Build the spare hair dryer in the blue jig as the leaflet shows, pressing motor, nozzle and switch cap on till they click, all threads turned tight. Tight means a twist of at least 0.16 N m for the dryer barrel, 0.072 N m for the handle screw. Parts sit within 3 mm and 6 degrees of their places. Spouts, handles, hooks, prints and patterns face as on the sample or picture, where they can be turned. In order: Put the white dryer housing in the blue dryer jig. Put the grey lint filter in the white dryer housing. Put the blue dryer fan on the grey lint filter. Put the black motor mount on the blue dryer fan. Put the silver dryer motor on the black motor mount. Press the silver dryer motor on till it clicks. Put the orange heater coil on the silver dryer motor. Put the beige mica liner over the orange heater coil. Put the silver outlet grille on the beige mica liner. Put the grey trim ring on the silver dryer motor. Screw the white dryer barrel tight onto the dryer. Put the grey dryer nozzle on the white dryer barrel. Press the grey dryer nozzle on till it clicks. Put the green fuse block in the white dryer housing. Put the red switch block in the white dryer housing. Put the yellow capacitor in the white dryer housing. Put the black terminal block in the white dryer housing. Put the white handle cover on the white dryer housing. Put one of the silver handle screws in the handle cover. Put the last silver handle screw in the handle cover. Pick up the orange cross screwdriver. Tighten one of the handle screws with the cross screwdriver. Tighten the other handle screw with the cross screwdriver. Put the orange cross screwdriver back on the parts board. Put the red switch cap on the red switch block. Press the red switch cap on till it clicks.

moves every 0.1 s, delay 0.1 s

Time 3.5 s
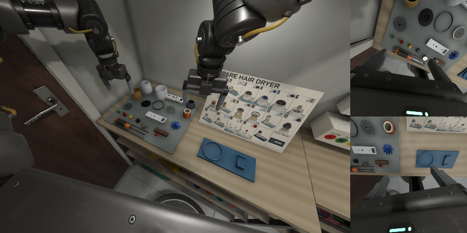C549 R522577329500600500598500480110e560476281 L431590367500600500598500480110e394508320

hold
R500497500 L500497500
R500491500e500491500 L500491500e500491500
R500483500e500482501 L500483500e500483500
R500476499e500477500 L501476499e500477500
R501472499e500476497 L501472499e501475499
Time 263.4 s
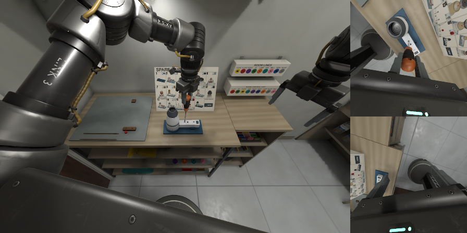C549 R597576321500600500553500415110e624491266 L512602363500600500565500576031e462509329

L500499500500447500500
L500500499500447500500
L500500499500447500500
L500500499500447500500
L500499499500447500500e499506503
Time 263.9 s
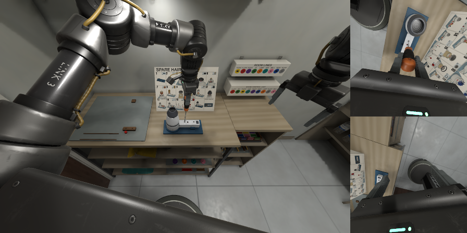C549 R597576321500600500553500415110e624491266 L512602363500600500475500597031e460515332

L500500500500447500500e500502501
L501499500500447500500e501499499
L501499499500447500500e501499499
L500499499500448500500e500500500
L500500500500447500500e501500500
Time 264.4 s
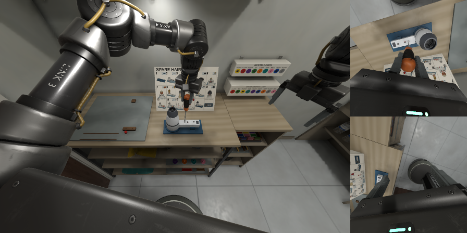C549 R597576321500600500553500415110e624491265 L512602362500600500406500535031e460516333

L500500501500447500500e501500500
L500500500500446500500e501500500
L501500500500447500500e500501500
L500500500500447500500e500501500
L500499500500447500500e501500500
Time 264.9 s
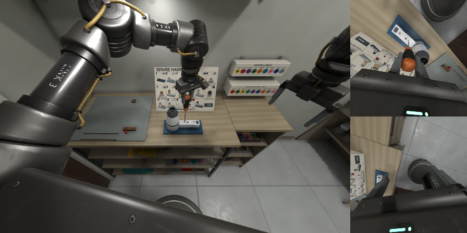C549 R597576321500600500553500415110e624491266 L513602363500600500418500443031e460517333

L500499500500447500500e500501500
L500499500500447500500e500499499
L499500500499447500500e500500500
L500500500500448500500e500499500
L500500500500451500500e500500500
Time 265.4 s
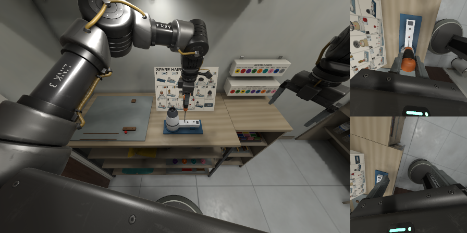C549 R597576321500600500553500415110e624491265 L513602363500600500499500400031e460517333

L499500500500458500500e500498499
L499499500500473500500
L500499500
hold
hold
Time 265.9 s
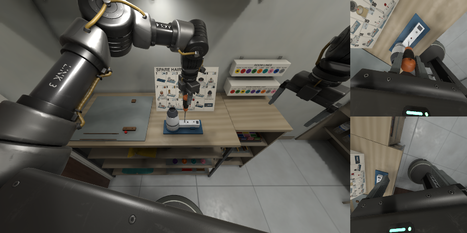C549 R597576321500600500553500415110e624491266 L513602363500600500548500412031e460516333

L500504500
L500507500500501500500
L500506500500508500500
L500503500500518500500
L500503499500534500500
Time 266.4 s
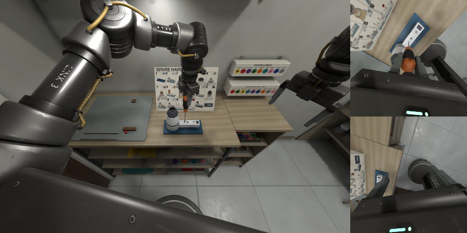C549 R597576321500600500553500415110e624491266 L513603363500600500541500409031e461517333

L500503499500546500500
L500503500500552500500e504488494
L500503500500554500500
L500503499500554500500
L500503499500553500500
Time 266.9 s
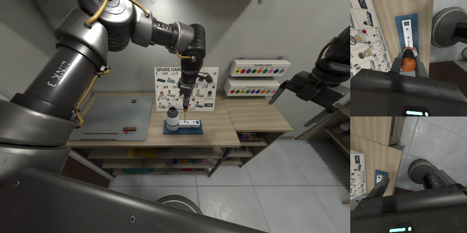C549 R597576321500600500553500415110e624491266 L513604363500600500459500409031e462513331

L500503499500553500500e502496497
L500503499500554500500e501501500
L500503499500554500500e500502501
L499503500500553500500e500502501
L499503500500553500500e499502501
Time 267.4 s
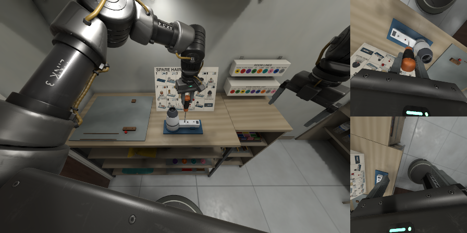C549 R597576321500600500553500415110e624491266 L513603363500600500402500481031e463510329

L499503500500554500500e499502501
L499503500500554500500e500501501
L499503500500554500500e500501501
L499503500500554500500e500501501
L499503500500554500500e500502501
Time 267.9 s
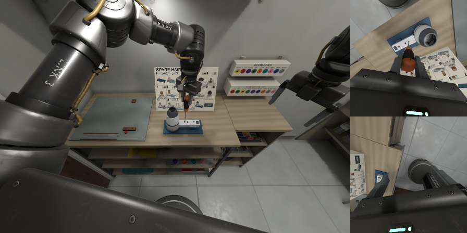C549 R597576321500600500553500415110e624491266 L512604363500600500428500569031e462510330

L500503501500553500500e500502501
L500503501500553500500e501502501
L500503501500554500500e501501500
L500503500500554500500e500501500
L500503500500554500500e500502501
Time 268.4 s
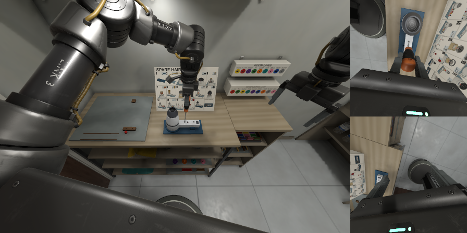C549 R597576321500600500553500415110e624491266 L512604363500600500515500599031e463510330

L500503501500554500500
L500503501500551500500
L500503500500546500500
L500503500500530500500
L500503500500512500500
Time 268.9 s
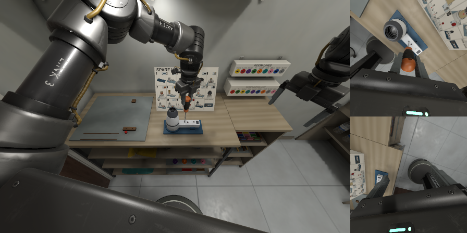C549 R597576321500600500553500415110e624491266 L512604363500600500586500552031e464508328

hold
hold
L500499500
L500495500500499500500
L500494500500491500500
L500496499500480500500
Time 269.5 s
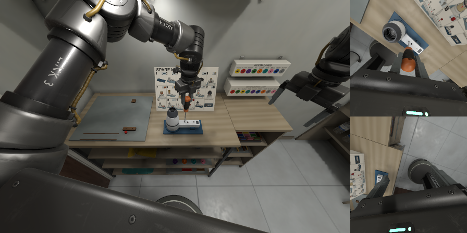C549 R597576321500600500553500415110e624491265 L512603363500600500588500548031e464507327

L500499499500465500500
L499500500500453500500
L499500500500448500500
L500500499500447500500
L501499499500448500500
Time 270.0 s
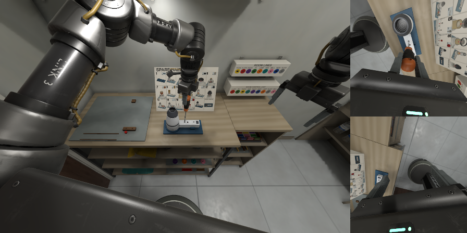C549 R597576321500600500553500415110e624491266 L512602363500600500540500592031e462510330

L500500499500447500500
L500500499500448500500
L500500500500447500500
L500500500500447500500e499506502
L500500500500447500500e501501500
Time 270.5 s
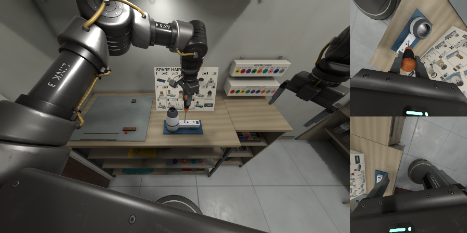C549 R597576321500600500553500415110e624491266 L512602362500600500449500586031e460516333

L501499500500447500500e501500500
L501499499500446500500e501500500
L500500499500447500500e500500500
L500500500500446500500e501499499
L500499501500447500500e501499499
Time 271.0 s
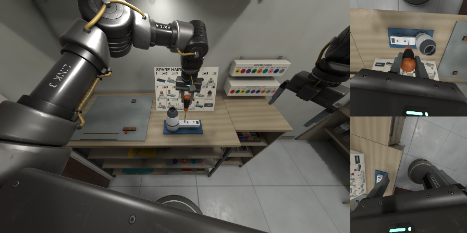C549 R597576321500600500553500415110e624491266 L513602362500600500400500506031e460517333

L500499500500447500500e501501500
L500499500500447500500e500499500
L500500500500448500500
L500500500500447500500e500501500
L499500501499447500500e500499499
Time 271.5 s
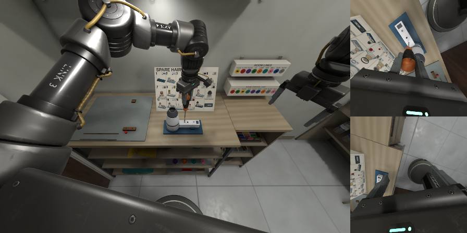C549 R597576321500600500553500415110e624491266 L513602363500600500437500422031e460517333

L500499501500447500500e500498499
L500499500500448500500e500499500
L500500499500450500500e500500500
L499500500500458500500e499500500
L499500500500474500500
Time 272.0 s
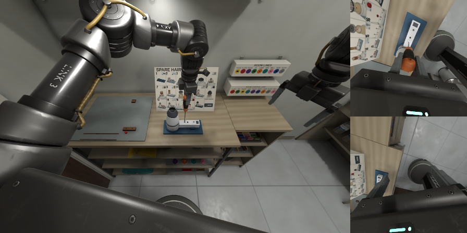C549 R597576321500600500553500415110e624491266 L513602363500600500526500403031e460517333

hold
hold
L500499500500500500500
L500500500
L500504500
L500507499500501500500
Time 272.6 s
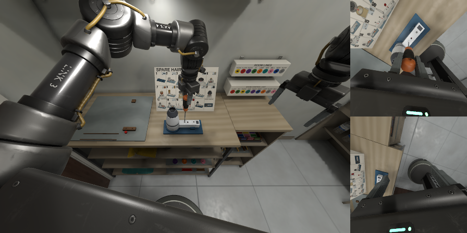C549 R597576321500600500553500415110e624491266 L513602363500600500547500412031e460517333

L500506499500508500500
L500503500500518500500
L500503500500533500500
L500503500500546500500e504489494
L500503500500552500500
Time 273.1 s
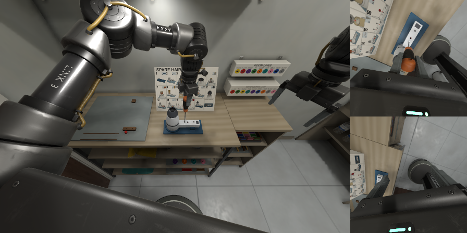C549 R597576321500600500553500415110e624491266 L513604363500600500523500403031e461517333

L500503499500555500500
L501503499500554500500
L500503499500554500500
L500503499500554500500e504494497
L500503499500554500500e501499500
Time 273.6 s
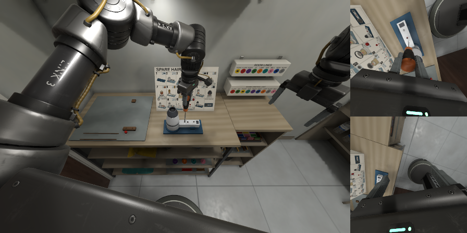C549 R597576321500600500553500415110e624491266 L513603363500600500435500424031e462511330

L500503500500554500500e501502501
L500503500500554500500e501502500
L499503500500553500500e500502501
L499503500500554500500e499503502
L499503500500554500500
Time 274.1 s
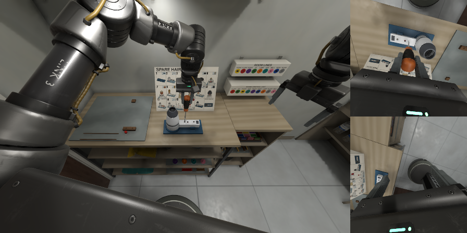C549 R597576321500600500553500415110e624491266 L513603363500600500400500509031e463510330

L500500500500481500500e501499499
hold
hold
hold
L500500500
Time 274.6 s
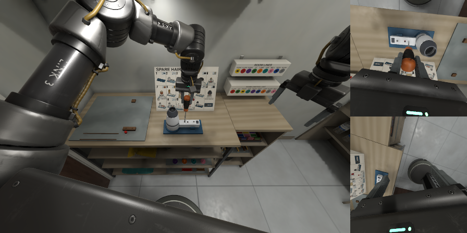C549 R597576321500600500553500415110e624491265 L512603362500600500401500512031e462510329

L500501500500504500500
L500501500500512500500
L500502500500519500500e500502501
L500503500500521500500
L499503500500516500500
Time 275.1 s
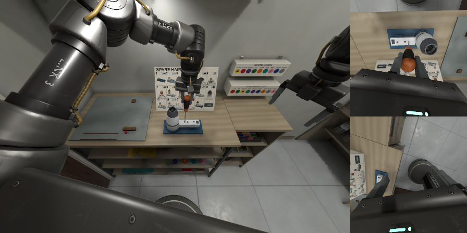C549 R597576321500600500553500415110e624491266 L513603363500600500404500526031e463510329

L500503500500509500500
L500503500500504500500
hold
hold
L500503501500495500500
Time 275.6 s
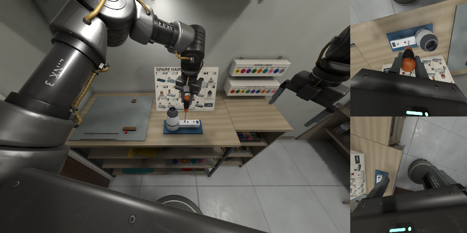C549 R597576321500600500553500415110e624491266 L513603363500600500408500540031e463510329

L500503501500490500500
L499503500500492500500
L499503500500496500500
hold
hold
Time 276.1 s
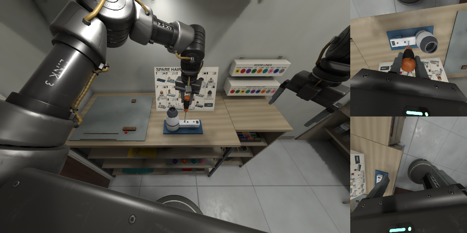C549 R597576321500600500553500415110e624491266 L513603363500600500405500531031e462510330

L500499500
L500495500500499500500
L503489501500495500500
L507485500500489500500
L515483500500485500500
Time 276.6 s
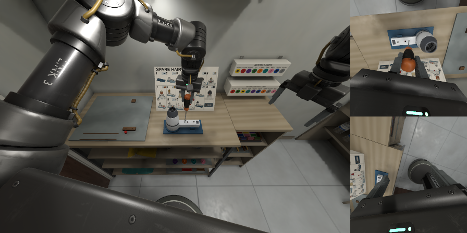C549 R597576321500600500553500415110e624491265 L513601363500600500403500526031e463509329

L522484499500482500500
L526487500500481500500
L525490501500481500500
L520493500500482500500
L513496500500483500500
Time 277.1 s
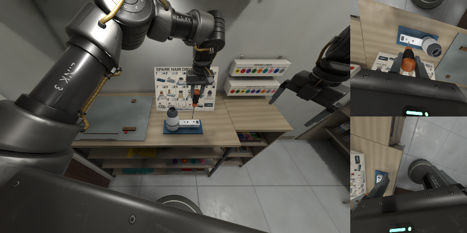C549 R597576321500600500553500415110e624491265 L525594363500600500400500494031e473510325

L505498500500478500500
L501499500500470500500
L499500500500459500500
L500500501500453500500e500505502
L500500501500449500500e501501500
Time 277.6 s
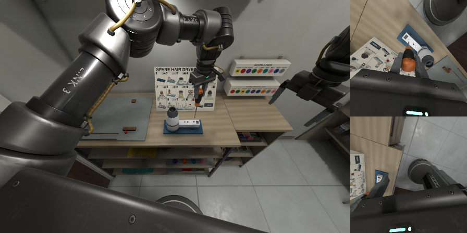C549 R597576321500600500553500415110e624491265 L527593363500600500419500442031e477514325

L500500500500448500500e501499499
L500500499500448500500e500498499
L499500500500449500500e500500500
L499499500500449500500e500501501
L499500500499449500500e500500500
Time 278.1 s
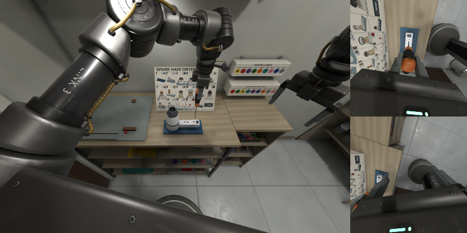C549 R597576321500600500553500415110e624491265 L527593363500600500498500400031e477514325

L500500500500458500500
L500500500500470500500e500501500
L500499500500484500500
L499499500500494500500
hold
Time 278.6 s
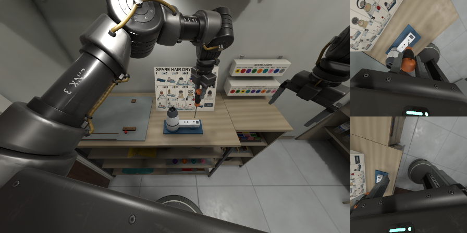C549 R597576321500600500553500415110e624491265 L527593363500600500552500414031e477514325

hold
hold
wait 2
L500504500
L500509500
L499515500
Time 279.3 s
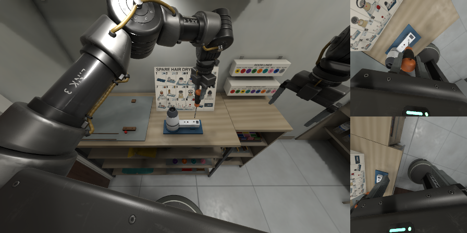C549 R597576321500600500553500415110e624491266 L527595363500600500552500414031e477515326

L499518500
L500517499
L500513499
L500507500
L499504500
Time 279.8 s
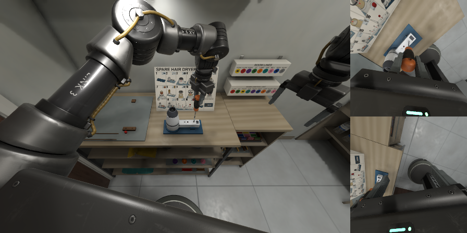C549 R597576321500600500553500415110e624491265 L527602363500600500552500414031e476520328

hold
L500503500
hold
hold
hold
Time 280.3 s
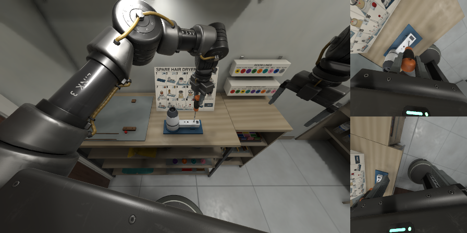C549 R597576321500600500553500415110e624491266 L527602364500600500552500414031e477520328

L500504500500508500500
L500504500500519500500
L500504500500534500500
L500504500500546500500e501489495
L500504500500552500500e502489495
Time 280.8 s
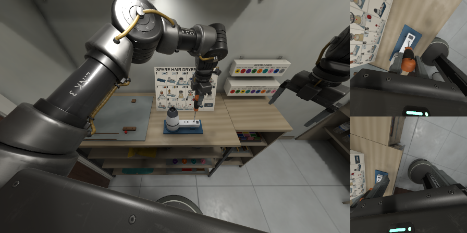C549 R597576321500600500553500415110e624491266 L527602364500600500520500402031e477519328

L500504500500554500500e502494497
L500504500500554500500e501498499
L500504499500553500500e500502501
L500504499500554500500e501502501
L500504499500554500500e500502501
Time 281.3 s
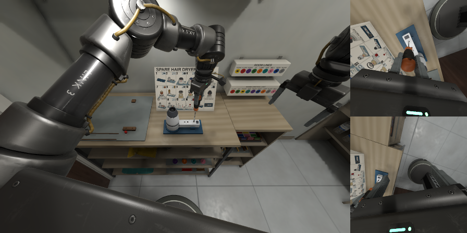C549 R597576321500600500553500415110e624491266 L527602363500600500432500427031e477515326

L500504500500553500500e500501501
L499503500500554500500e500501501
L499503500500554500500e499501501
L499503500500554500500e499502501
L499503500500553500500e500501501
